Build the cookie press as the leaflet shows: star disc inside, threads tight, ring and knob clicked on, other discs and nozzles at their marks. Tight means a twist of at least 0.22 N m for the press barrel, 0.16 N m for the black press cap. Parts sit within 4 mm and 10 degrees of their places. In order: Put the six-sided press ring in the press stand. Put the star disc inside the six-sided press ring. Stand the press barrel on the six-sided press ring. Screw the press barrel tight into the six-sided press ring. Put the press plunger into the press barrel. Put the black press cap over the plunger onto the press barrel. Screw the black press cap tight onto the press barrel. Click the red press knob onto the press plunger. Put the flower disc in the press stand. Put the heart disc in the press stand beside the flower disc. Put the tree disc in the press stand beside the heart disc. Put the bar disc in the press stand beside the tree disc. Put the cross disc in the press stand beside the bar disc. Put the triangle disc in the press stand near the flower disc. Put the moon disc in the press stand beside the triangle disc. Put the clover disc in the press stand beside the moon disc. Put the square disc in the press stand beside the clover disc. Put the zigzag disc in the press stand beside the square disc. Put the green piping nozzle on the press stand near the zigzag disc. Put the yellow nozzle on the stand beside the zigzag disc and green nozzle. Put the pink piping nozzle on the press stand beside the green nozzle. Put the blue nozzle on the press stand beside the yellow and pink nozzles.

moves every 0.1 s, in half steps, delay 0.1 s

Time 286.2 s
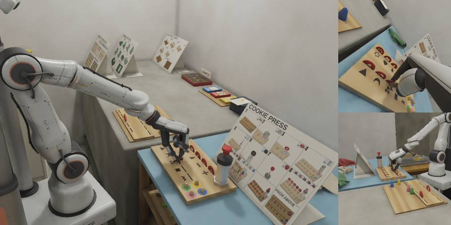C526 R519663484522594473593488535000t522554677i523577678m509564589r486561579l469559572e402558429

Rt500492500i498510500m500498506r500500504l501498505
Rt500493500m500499506r500498505l500498505
Rt500496500i499506500m500498511r500497510l501498508
Rt500498501m500500506l501498506
Rm499501505r500500505l500500504
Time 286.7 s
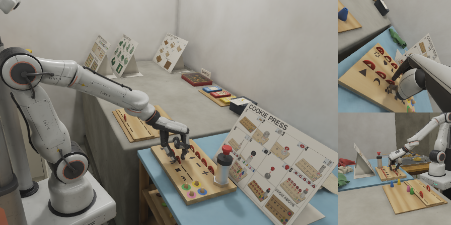C526 R519663484522594473593488535005t521547676i522586678m509562600r486558589l470556580e402558429

Rm499500503r500500503l500500502
Rt500498500m500500503r500500503l500500503
Rm500500503l501500502
Rm500500503r500499502l501500502
Rl501499501
R499494498
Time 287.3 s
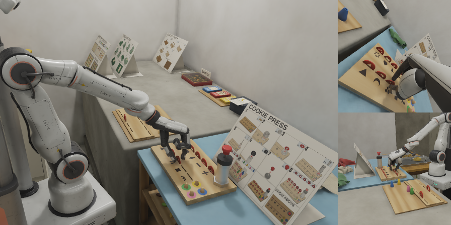C526 R519663484522594473593488535006t521547676i522586678m509562605r486557593l470556584e402558429

R499486498
R499474503
R496464506t500501500
R485454520503500503500
R468446541507500506500
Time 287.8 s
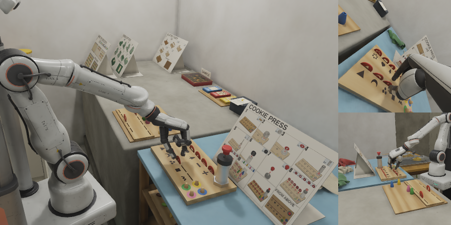C526 R518656485522594473593488535007t521546677i522586678m509562605r486557594l470555585e399559426

R457448559511500506500
R446458570514500507500
R443474577516500510500
R438488581519500513500
R438498581521500512500
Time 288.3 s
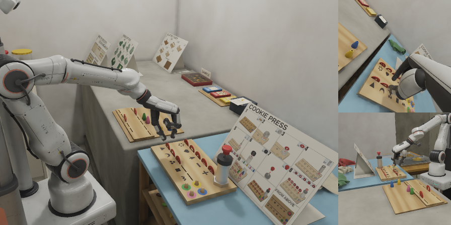C526 R504646503517597485593489534006t521547677i522586678m509562605r486557594l470555585e401561419

R438500581521500512500
R438502581521498512500
R438502581521498512500
R438502581521500512500
R438502581523500512500
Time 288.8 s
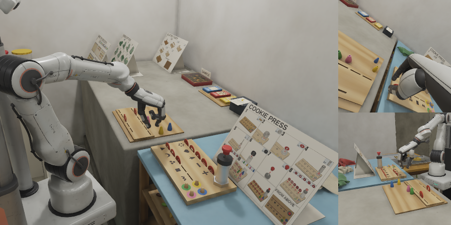C526 R487646526508600503594491532006t521547677i522586678m509562605r486557594l470555585e409559419

R438502581523498512500
R439502578522498514500
R438500581522500514500
R438500581523500512500
R436504582523500512500
